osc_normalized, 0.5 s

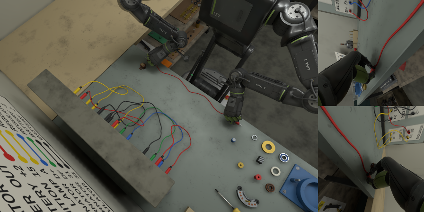R 347 -251 13, 3 -65 -76, 100 0 3, 0, tips 14 37 124, 15 60 126, 7 44 68, -10 40 60, -21 39 54. L 353 298 12, 2 64 -77, -100 1 -2, 0, tips 15 -38 122, 15 -62 124, 7 -45 63, -10 -43 56, -22 -42 51. Base. Camera 781 223 922, -26 -27 -93, -64 77 -5

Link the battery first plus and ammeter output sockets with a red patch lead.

[0.000, 0.000, 0.000, 0.000, 0.000, 0.000, 1.00, 0.000, 0.000, 0.000, 0.000, 0.000, 0.000, 0.001, 0.001, -0.023, 0.001, 0.008, -0.015, -0.002, 0.006, -0.008, 0.000, 0.000, 0.000, 0.000, 0.000, 0.000, 0.93, -0.011, 0.031, 0.008, -0.008, -0.048, 0.010, 0.000, 0.000, 0.000, 0.000, 0.000, 0.000, 0.000, 0.000, 0.000, 0.000, 0.000, 0.000]
